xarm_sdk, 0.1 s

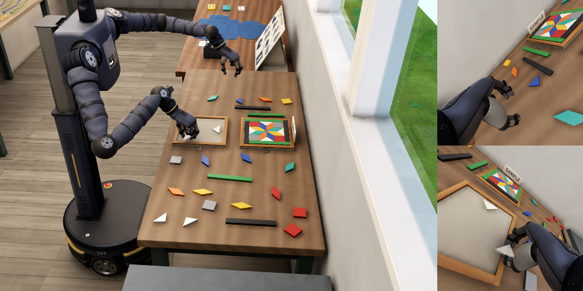R 460 -179 50, 0 0 -100, 100 -9 0, 20, tips 15 28 124, 24 64 125, 6 64 125, -10 41 59, -22 41 54. L 621 301 112, 1 0 -100, -97 26 -1, 42, tips 15 -18 124, 24 -75 125, 6 -75 125, -10 -40 66, -22 -39 59. Base. Camera 689 -1705 1095, -5 81 -58, 100 6 0
right.set_servo_cartesian([459.5, -178.8, 50.1, -179.9, 0.2, 84.9])
right.set_gripper_position(181)
right.move_thumb(14.9, 28.5, 124.2)
right.move_index(24.2, 63.6, 125.0)
right.move_middle(6.4, 64.3, 125.2)
right.move_ring(-9.6, 40.9, 59.3)
right.move_little(-21.6, 41.1, 53.6)
left.set_servo_cartesian([620.5, 300.8, 112.3, -179.6, 0.1, -104.8])
left.set_gripper_position(369)
left.move_thumb(14.9, -18.4, 124.3)
left.move_index(23.9, -75.1, 125.4)
left.move_middle(6.3, -74.9, 124.8)
left.move_ring(-9.6, -40.1, 66.0)
left.move_little(-21.6, -39.0, 59.0)
base.move(0.0, 0.0, 0.0)

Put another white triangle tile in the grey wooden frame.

right.set_servo_cartesian([449.1, -124.3, 43.1, -179.9, 0.2, 87.4])
right.set_gripper_position(52)
right.move_thumb(15.8, 35.3, 122.4)
right.move_index(23.1, 61.3, 124.5)
right.move_middle(6.4, 62.2, 124.4)
right.move_ring(-9.7, 40.1, 59.6)
right.move_little(-21.3, 41.1, 53.5)
left.set_servo_cartesian([620.5, 300.9, 112.2, -179.6, 0.1, -104.8])
left.set_gripper_position(372)
left.move_thumb(14.8, -18.5, 124.3)
left.move_index(23.9, -75.0, 125.4)
left.move_middle(6.3, -75.0, 124.8)
left.move_ring(-9.6, -40.1, 66.2)
left.move_little(-21.3, -39.3, 58.5)
base.move(-0.2, 0.0, 0.0)
